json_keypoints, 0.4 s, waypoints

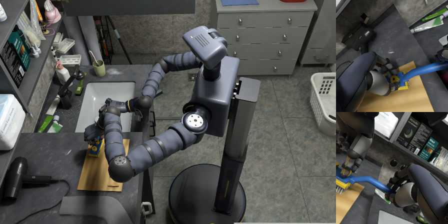R 535 145 1096, 57 32 -76, 75 18 64, 11, tips 15 34 125, 22 59 125, 4 59 125, -13 58 122, -28 56 110. L 522 266 1089, 0 0 -100, -91 -41 0, 17, tips 15 -30 125, 24 -61 125, 7 -63 126, -10 -40 66, -21 -40 59. Base. Camera -105 979 2323, 22 -60 -77, -95 -30 -3
{"right": {"points": [466.7, 106.3, 1186.2, 523.7, 142.5, 1085.8, 546.5, 148.0, 1105.4], "thumb": [15.4, 33.5, 124.8], "index": [21.5, 58.9, 125.4], "middle": [3.5, 59.5, 125.1], "ring": [-12.9, 57.5, 122.2], "little": [-28.0, 56.4, 109.6]}, "left": {"points": [522.1, 265.7, 1209.2, 505.7, 258.5, 1089.1, 539.1, 273.3, 1089.3], "thumb": [15.1, -30.5, 125.2], "index": [23.7, -61.4, 125.0], "middle": [6.7, -62.5, 126.1], "ring": [-10.2, -40.3, 65.6], "little": [-21.2, -39.6, 59.0]}, "base": [0.0, 0.0, 0.000]}

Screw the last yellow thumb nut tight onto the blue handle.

{"right": {"points": [466.5, 106.9, 1186.2, 527.4, 143.9, 1089.1, 542.4, 147.5, 1101.9], "thumb": [16.4, 52.6, 118.0], "index": [20.0, 45.2, 120.3], "middle": [3.6, 57.5, 124.2], "ring": [-12.5, 54.5, 121.1], "little": [-27.9, 56.4, 109.6]}, "left": {"points": [522.9, 266.4, 1208.7, 512.0, 267.9, 1088.8, 532.2, 264.8, 1088.6], "thumb": [16.8, -49.2, 118.1], "index": [22.1, -55.1, 122.5], "middle": [6.0, -53.2, 121.2], "ring": [-10.2, -40.3, 61.0], "little": [-20.3, -39.6, 55.8]}, "base": [0.0, -0.1, 0.000]}
